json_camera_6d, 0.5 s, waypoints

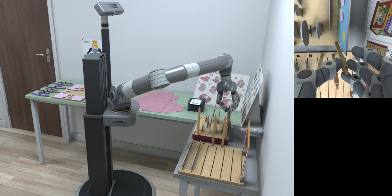R 481 63 1626, 16 95 28, 93 -5 -37, 6, tips 0 -13 175, 30 26 177, 0 16 178, -30 7 178. Base. Camera 858, 0 -94 -35
{"arm": {"position": [0.481, 0.063, 1.626], "rotation": [0.336, -0.320, 0.886, 0.928, -0.047, -0.369], "gripper": 0.006, "thumb": [0.000, -0.013, 0.175], "index": [0.030, 0.026, 0.177], "middle": [0.000, 0.016, 0.178], "ring": [-0.030, 0.007, 0.178]}, "base": [0.000, 0.000, 0.000]}

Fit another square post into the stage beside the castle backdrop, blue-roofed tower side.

{"arm": {"position": [0.481, 0.074, 1.631], "rotation": [0.335, -0.316, 0.887, 0.928, -0.051, -0.369], "gripper": 0.000, "thumb": [0.000, -0.003, 0.171], "index": [0.030, 0.026, 0.177], "middle": [0.000, 0.002, 0.173], "ring": [-0.030, 0.008, 0.178]}, "base": [0.000, 0.000, 0.000]}
